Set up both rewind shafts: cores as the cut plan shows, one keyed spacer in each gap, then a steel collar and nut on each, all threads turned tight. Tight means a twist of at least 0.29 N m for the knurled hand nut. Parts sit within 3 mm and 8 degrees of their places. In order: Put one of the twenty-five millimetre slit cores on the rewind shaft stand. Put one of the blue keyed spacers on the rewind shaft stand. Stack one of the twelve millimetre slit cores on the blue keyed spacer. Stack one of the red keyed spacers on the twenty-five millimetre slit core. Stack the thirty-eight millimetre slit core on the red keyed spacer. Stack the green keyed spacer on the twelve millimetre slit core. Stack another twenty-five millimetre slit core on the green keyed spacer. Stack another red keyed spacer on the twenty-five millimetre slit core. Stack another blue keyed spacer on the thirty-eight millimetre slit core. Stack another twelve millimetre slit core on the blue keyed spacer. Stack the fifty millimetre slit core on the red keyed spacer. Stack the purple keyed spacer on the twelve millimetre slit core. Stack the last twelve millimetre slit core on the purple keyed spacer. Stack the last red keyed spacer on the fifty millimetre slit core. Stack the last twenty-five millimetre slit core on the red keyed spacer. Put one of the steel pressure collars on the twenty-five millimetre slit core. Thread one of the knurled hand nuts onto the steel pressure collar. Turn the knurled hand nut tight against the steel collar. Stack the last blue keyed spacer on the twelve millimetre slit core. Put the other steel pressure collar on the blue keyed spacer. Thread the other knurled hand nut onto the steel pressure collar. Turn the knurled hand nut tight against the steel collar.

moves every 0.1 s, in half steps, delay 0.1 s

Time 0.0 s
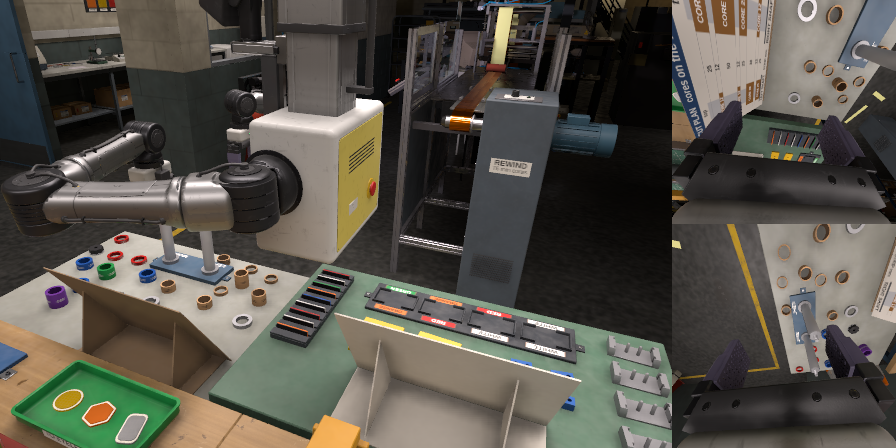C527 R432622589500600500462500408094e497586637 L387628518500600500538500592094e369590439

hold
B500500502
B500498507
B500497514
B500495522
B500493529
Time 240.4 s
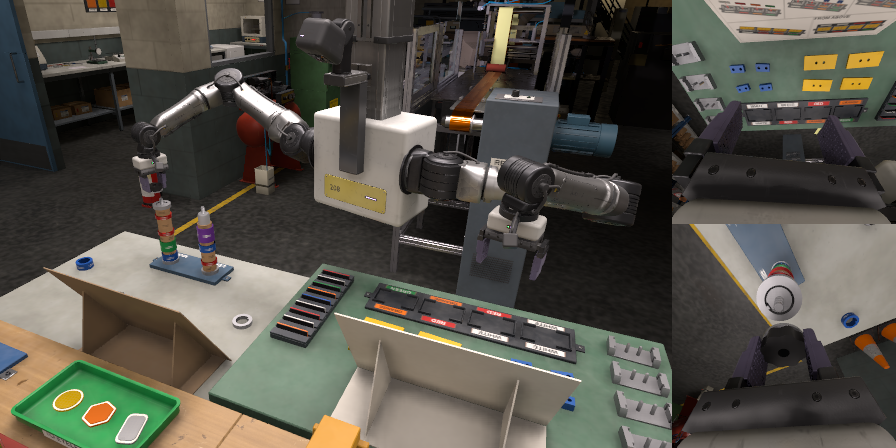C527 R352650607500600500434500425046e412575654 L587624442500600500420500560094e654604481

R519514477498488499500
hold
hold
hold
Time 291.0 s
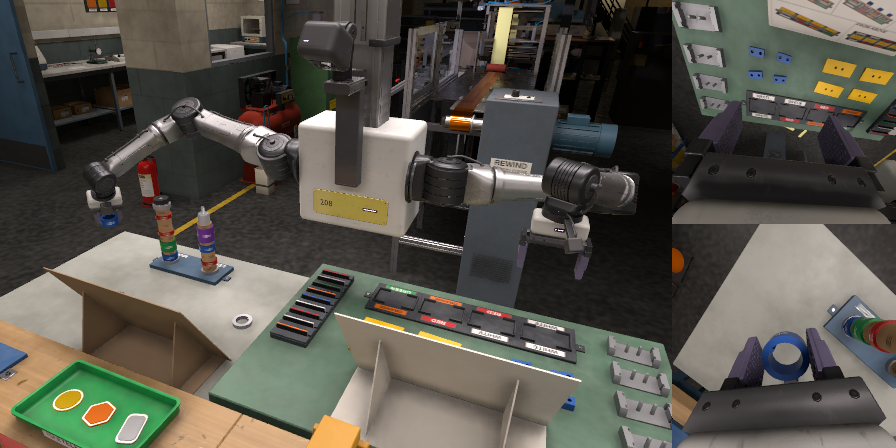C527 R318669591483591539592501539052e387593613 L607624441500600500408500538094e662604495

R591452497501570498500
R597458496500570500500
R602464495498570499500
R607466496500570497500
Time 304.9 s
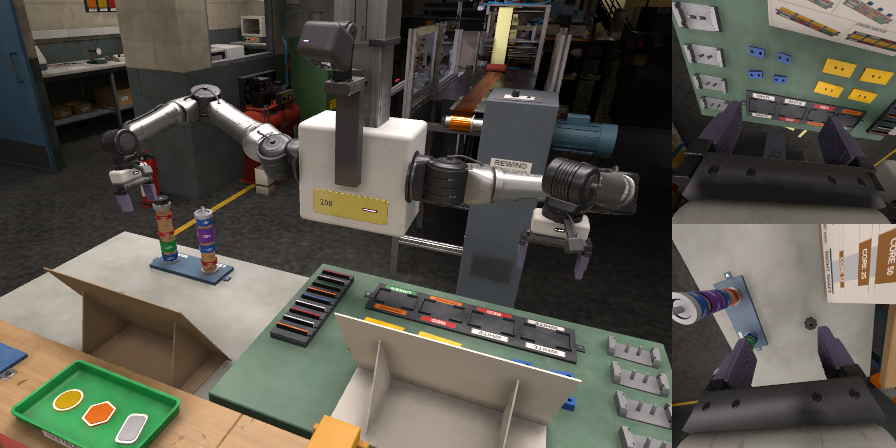C527 R361641550516598492450501414076e398583623 L607624441500600500408500538094e662604495

R480500470508518513500
hold
hold
hold
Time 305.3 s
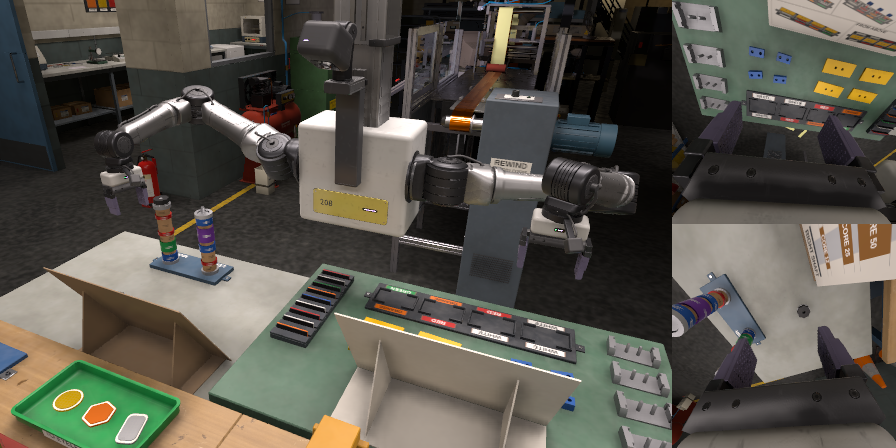C527 R357641544507600495440501420076e393583618 L606624441500600500408500538094e662604495

R500496500 L500496500
R500484500e502486501 L500484500e500486500
R500468500e502470501 L500466500e500470497
R500452500e502458501 L500450500e498460496
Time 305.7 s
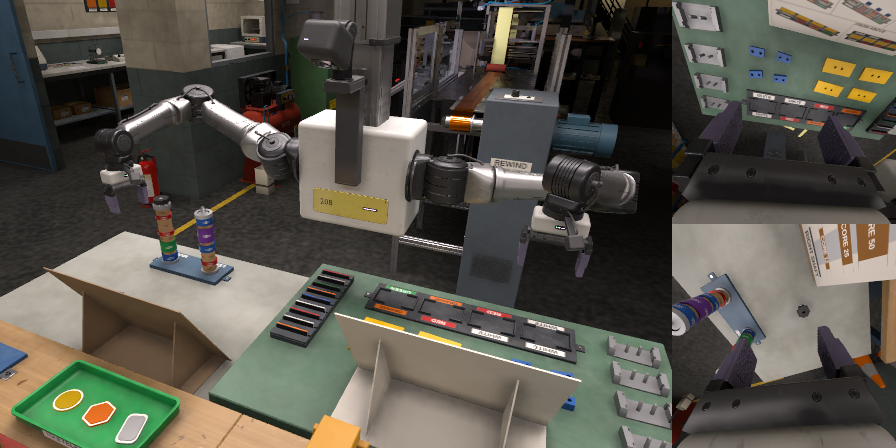C527 R357639544507600495440500420076e393582618 L607621441500600500408500538094e662604495

R500452500e502458501 L500450500e500460497
R500460500e502462501 L500460500e500462500
R500468500e499466502 L500468500e500466500
R500462500e499462502 L500462500e500460500
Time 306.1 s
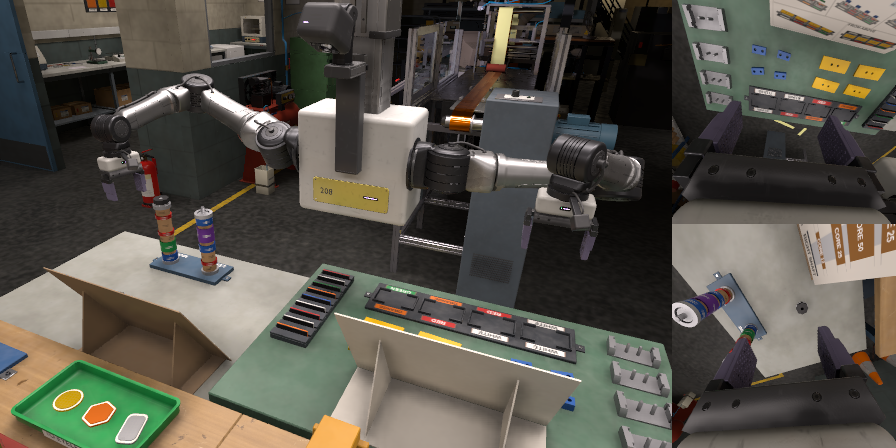C527 R357630544507600495440500420076e393574618 L607612441500600500408500538094e662595494

R500454500e502454501 L500456500e500454500
R500460500e502458501 L500462500e500458503
R500476500e500466500 L500476500e501464506
Re499482502
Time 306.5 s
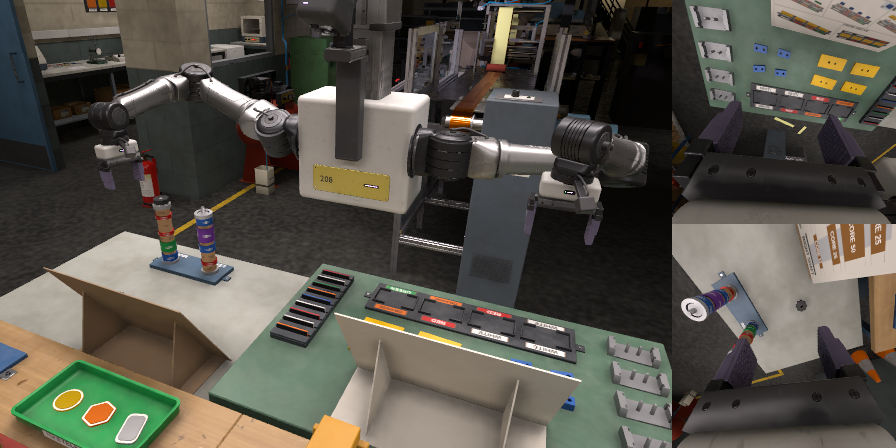C527 R357622544507600495440500420076e393566618 L607604441500600500408500538094e662587494

hold
hold
hold
hold
R500500500 L500500500 B500500498
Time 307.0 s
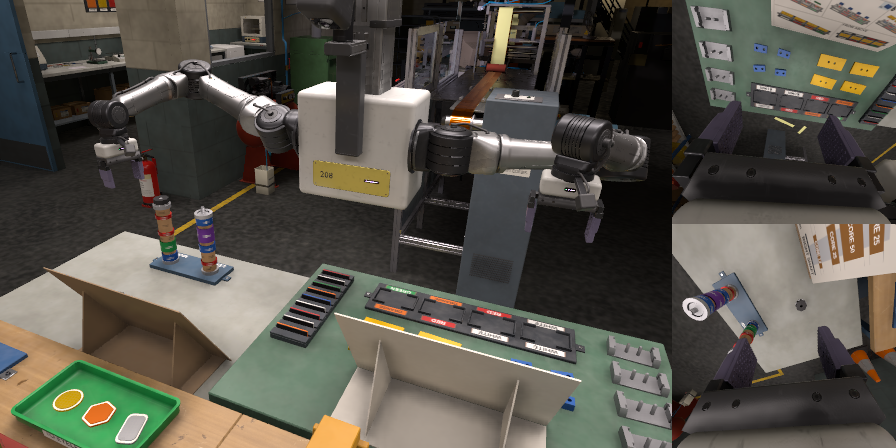C527 R357621544507600495440500420076e393564618 L607604441500600500408500538094e662584495

B500500491
B501500482
B502500472
B503500462
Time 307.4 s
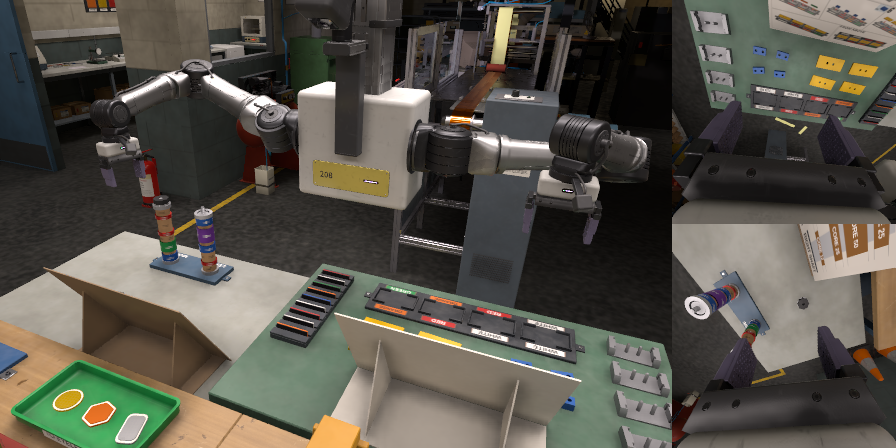C527 R358622548507600495438500421076e394564621 L604604439500600500409500541094e661584492

B503501453
B503501444
B504500437
B505500431
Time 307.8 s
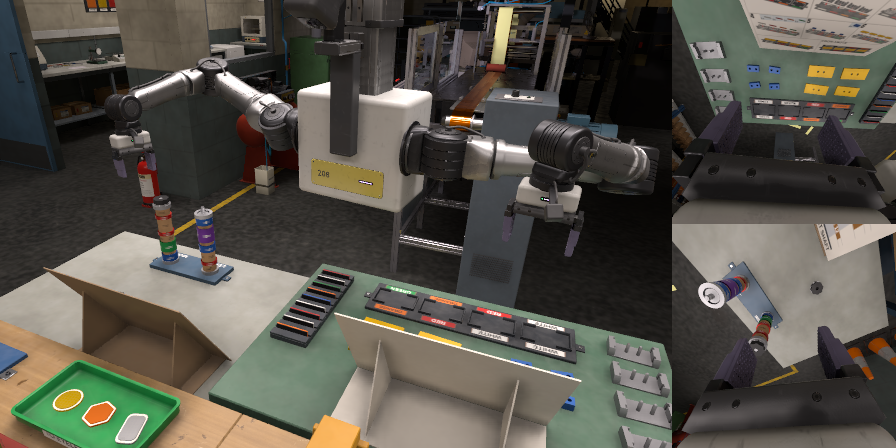C527 R359622567506600494429500430076e405564635 L590604428500600500415500552094e653584473

B505501425
B505502420
B506502417
B506502415
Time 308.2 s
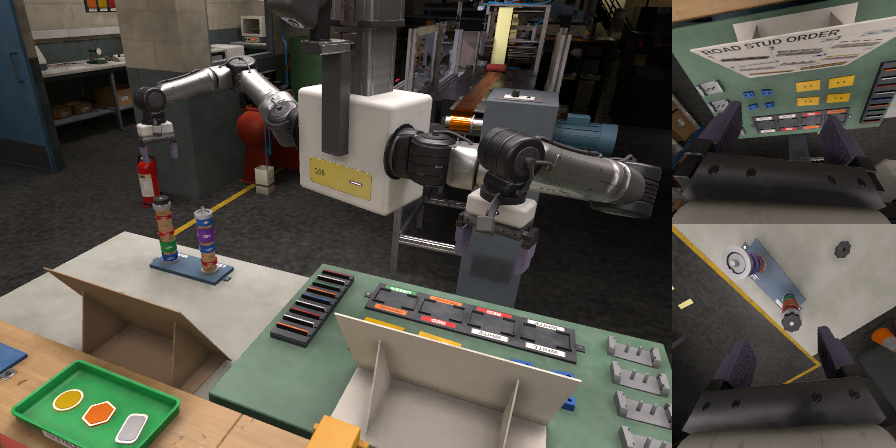C527 R367622598505600493416500446076e426564655 L563604414500600500427500569094e634584445

B506502414
B506503413
R502500501500500500500 B505503415
B505503418
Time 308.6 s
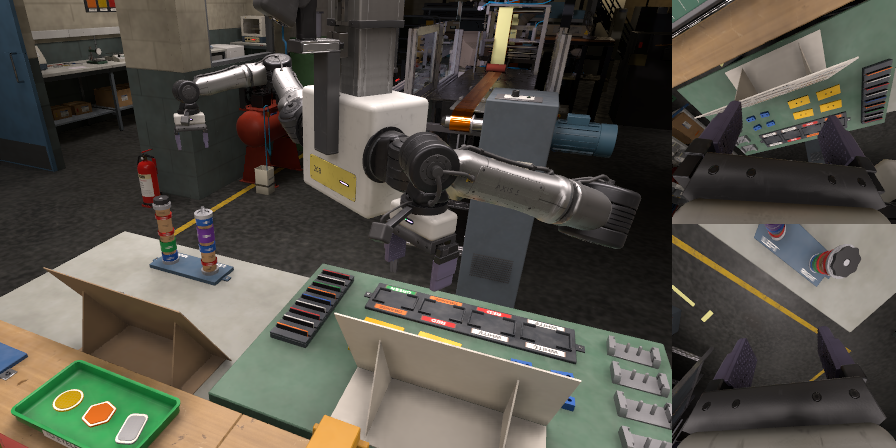C527 R384621631503600492405500468076e455564672 L530604405500600500446500584094e606584417

B504503422
B504504426
B503503432
B503503439
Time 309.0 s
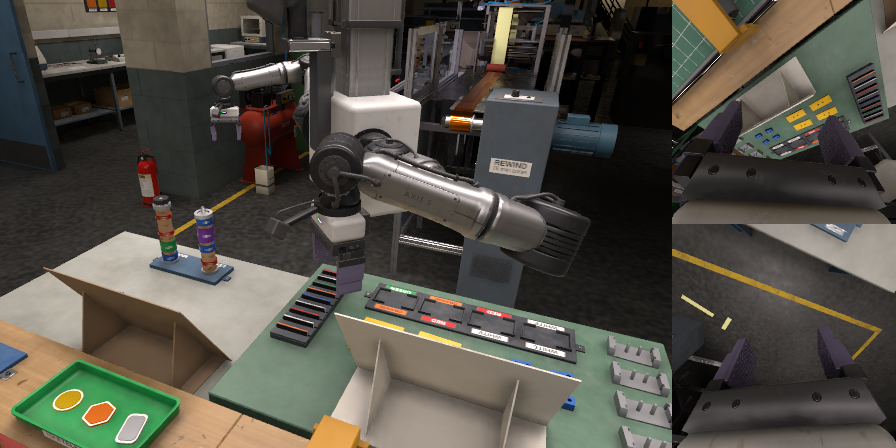C527 R407621657501600491400500490076e486564680 L498604403500600500466500594094e575584398

B502503447
R500500500 B502503455
B502502464
B501501474
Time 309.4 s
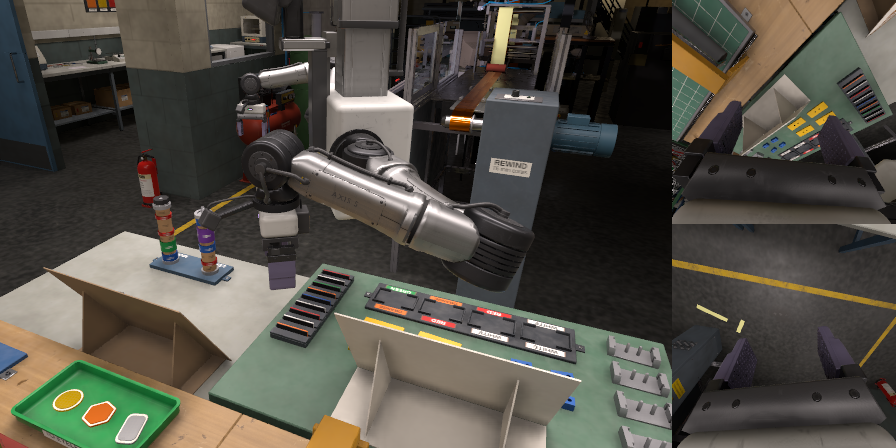C527 R427621671499600491400500506076e508564682 L477604406500600500482500598094e552584389

B500501484
B500500493
B501500494
B501501487
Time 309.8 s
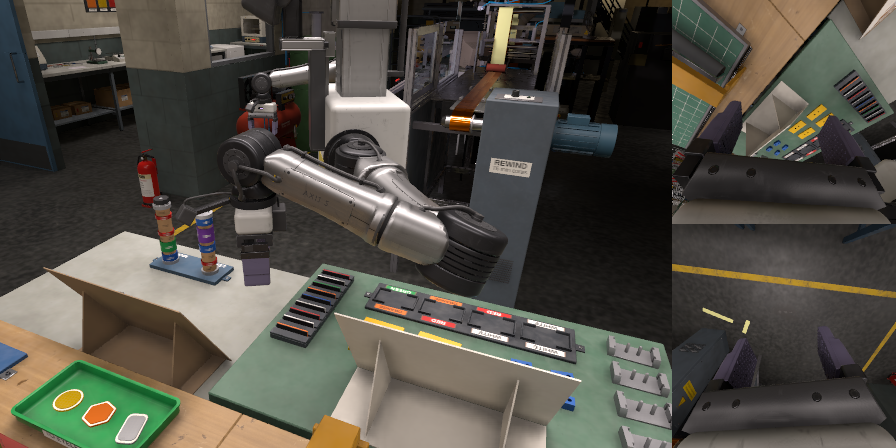C527 R434622675499600491401500511076e515564682 L470604408500600500487500599094e544584387

B500502475
B501502465
B502502456
B502503448
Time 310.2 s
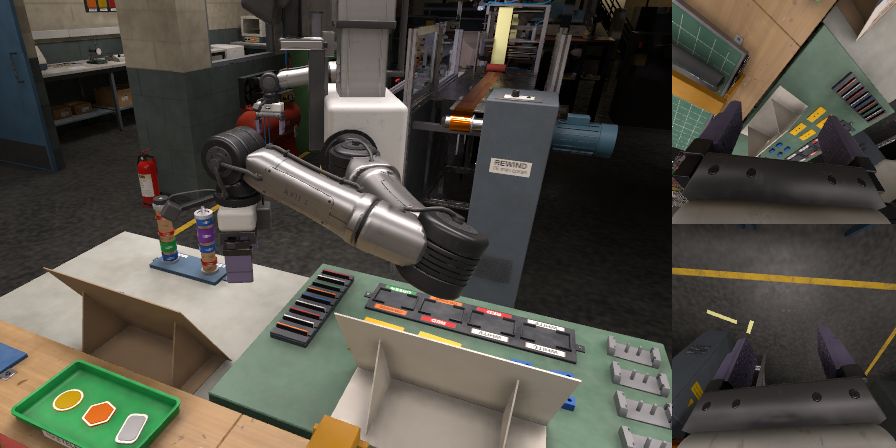C527 R443622679499600491402500517076e524564681 L462604410500600500493500600094e535584385

B501504440
B502504433
B502505426
B502505421
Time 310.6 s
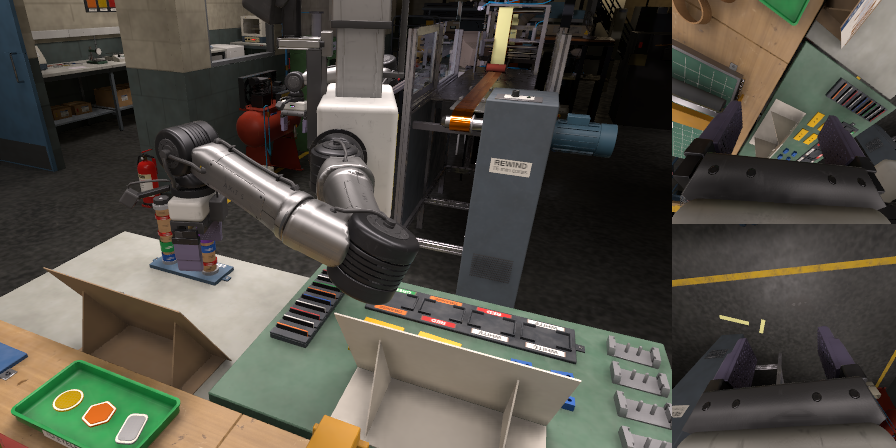C527 R467622688497600492406500533076e547564676 L442604419500600500509500600094e509584383

B501506418
B501506416
B501506414
B501506413
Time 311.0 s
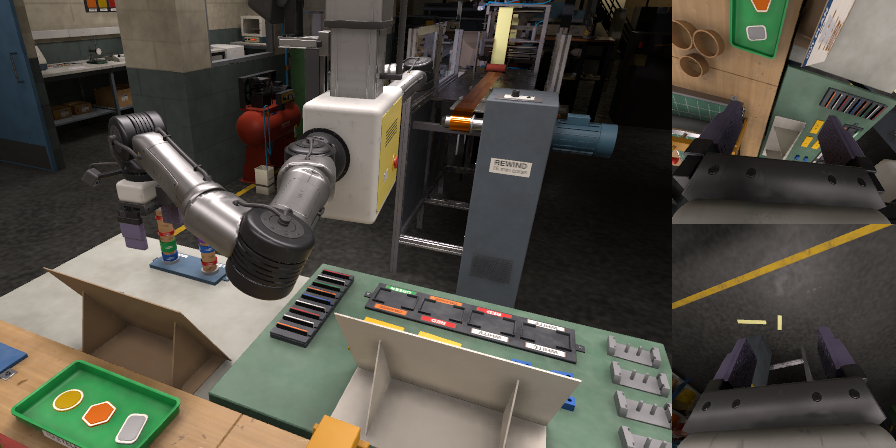C527 R502621693495600493416500554076e578564662 L417604437500600500532500595094e474584386

B500506414
B499506417
B499506420
B499506424
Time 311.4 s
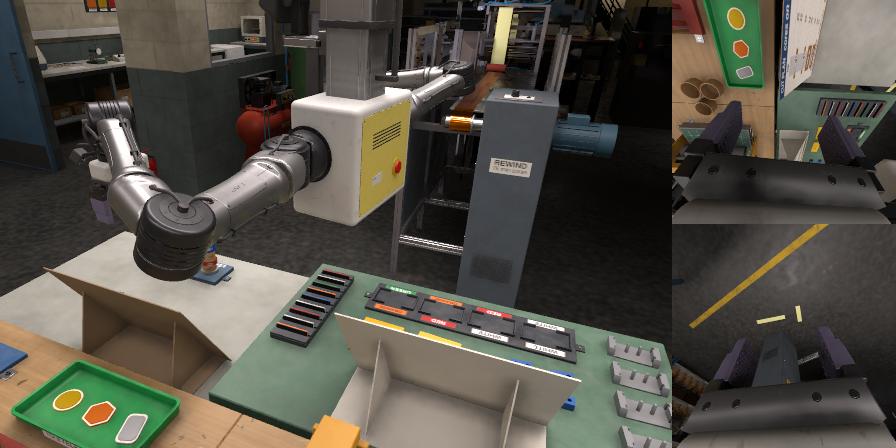C527 R541621688494600494431500573076e607564641 L396604461500600500554500584094e439584397

B499505430
B499504437
B499504444
B499503452
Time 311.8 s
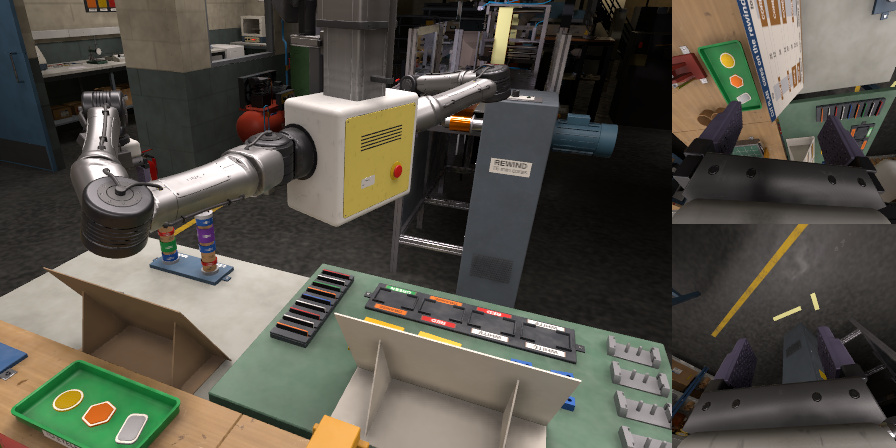C527 R572621677492600495448500585076e627564617 L384604484500600500570500572094e413584413

B499502461
B499501471
B499501481
B500501491
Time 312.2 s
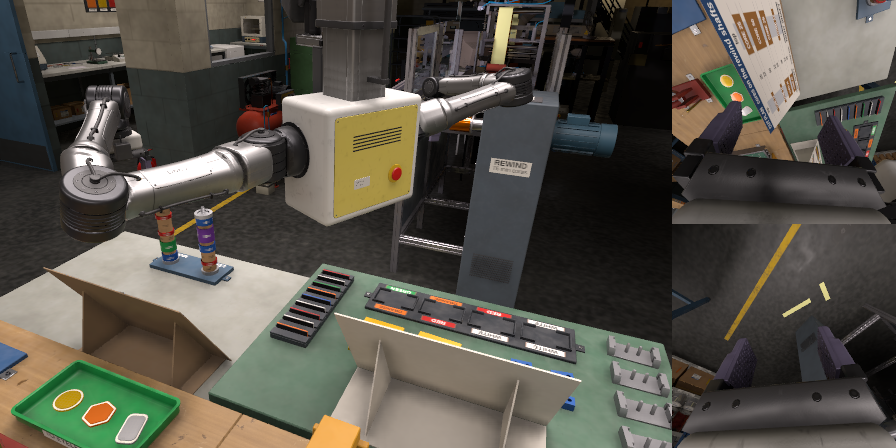C527 R589621669492600496458500591076e636564602 L379604499500600500578500563094e400584424

hold
hold
hold
hold
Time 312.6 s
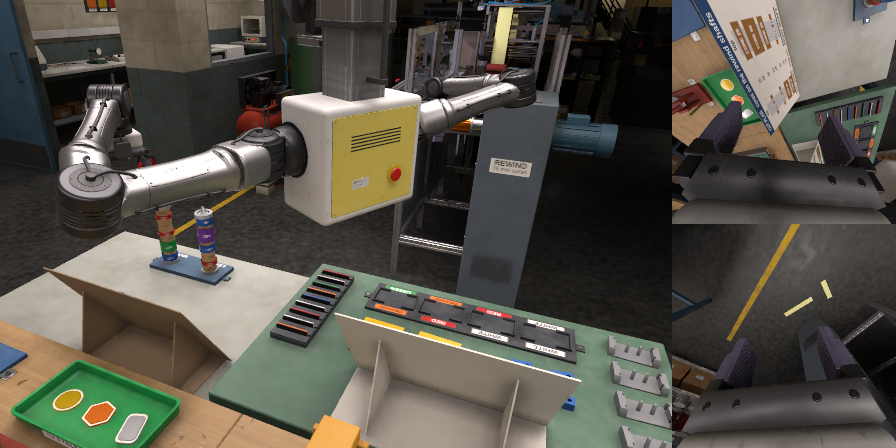C527 R591621667492600496459500591076e637564600 L378604501500600500579500562094e398584426

hold
hold
hold
L481516519500502500470
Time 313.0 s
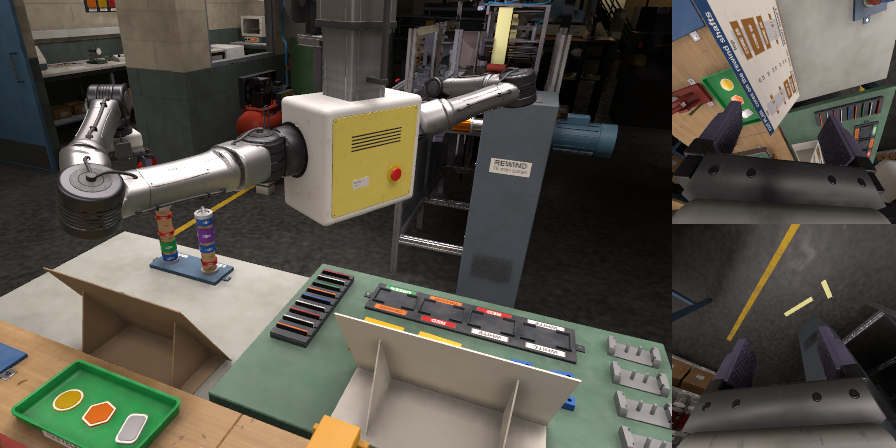C527 R591621667492600496459500591076e637564600 L379604501500600500579500562094e398584426

L462534539500506500500
L447554553500508500500
L444568556500508500500
L446580554500506500500
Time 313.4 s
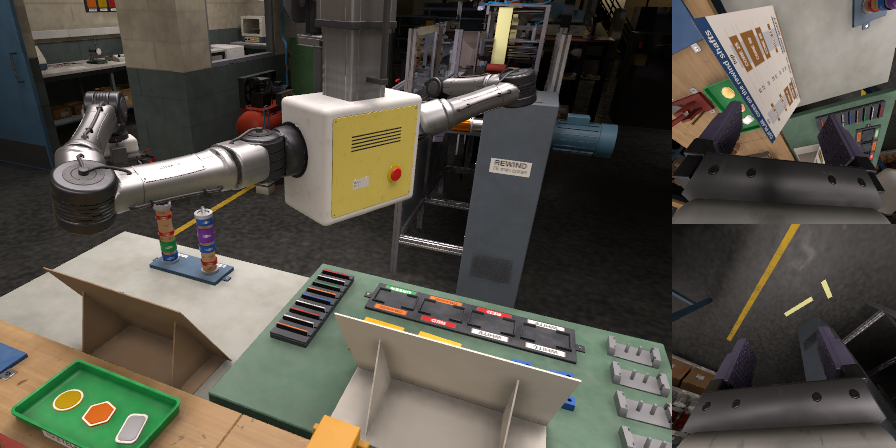C527 R591621667492600496459500591076e637564600 L372610507500600500581500559092e393583431

L448588551502506501500
L451592546502506501500
L455594544502506501500
L457596545500506500500
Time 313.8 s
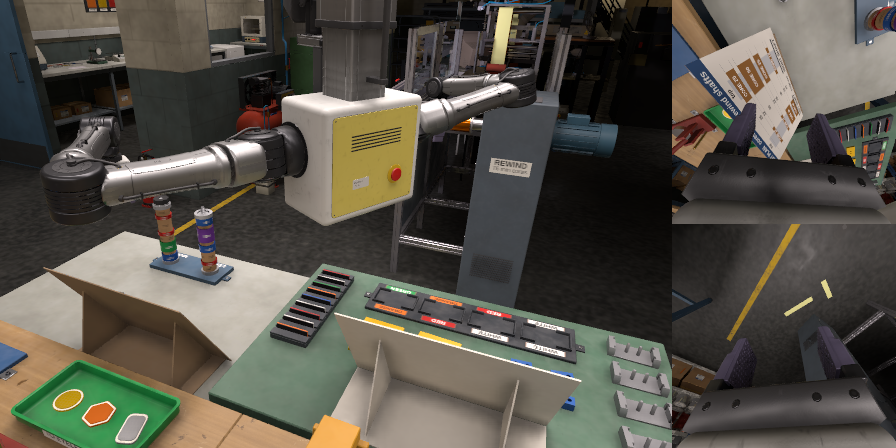C527 R591621667492600496459500591076e637564600 L361627517501600500583500555064e385584439

L458598544502506501500
L458598541500506503500
L459598539500504503500
L459598542500504500500
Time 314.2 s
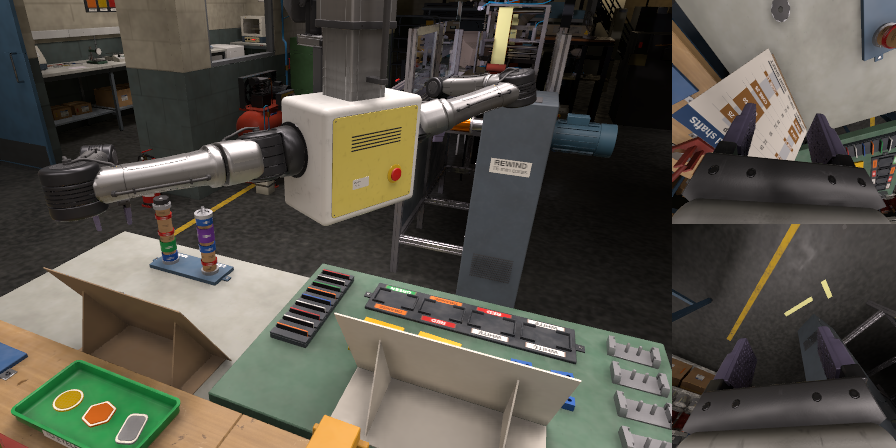C527 R591621667492600496459500591076e637564600 L353647526500600500585500552064e378589449

L459598542500504500500e471528563
L461600541502504501500
L460600538502504501500
L464602536502504501500
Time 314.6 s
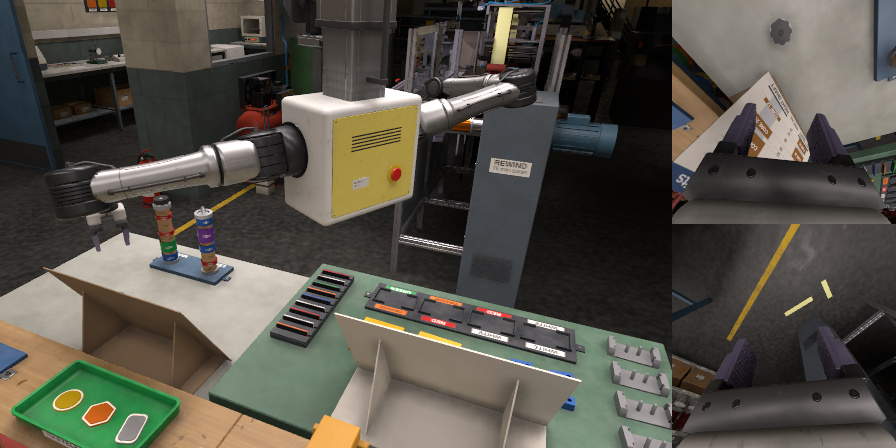C527 R591621667492600496459500591076e637564600 L344667534501600500587500550064e373595462

L464602536502504501500
L465604534500504503500
L466604532499504502500
L474604528e500554574
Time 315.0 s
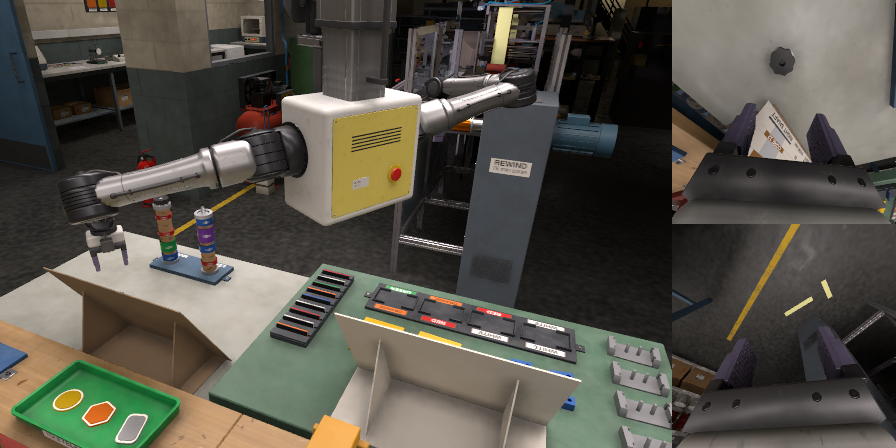C527 R591621667492600496459500591076e637564600 L337688541500600500588500547064e370605476

L478602524e507554569
L485584514e510548554
L492564507502502501500e510540537
L498534503
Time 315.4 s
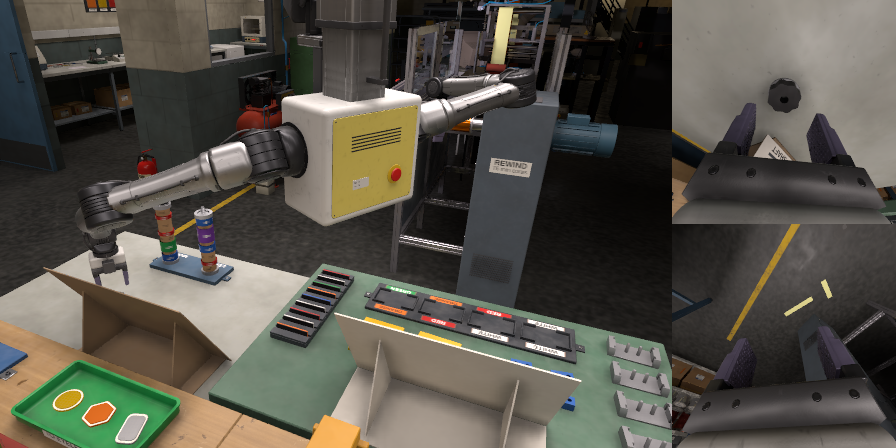C527 R591621667492600496459500591076e637564600 L332708546500600499589500546064e370616490

L499514502
hold
hold
L499512502500500500497
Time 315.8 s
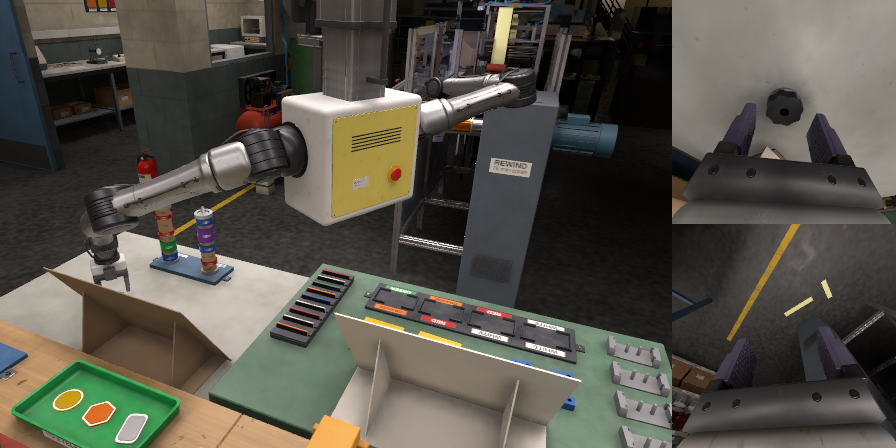C527 R591621667492600496459500591076e637564600 L332713546500600500589500545064e371619493

L499524502500500500497
L500530503
L500528503
L500524500
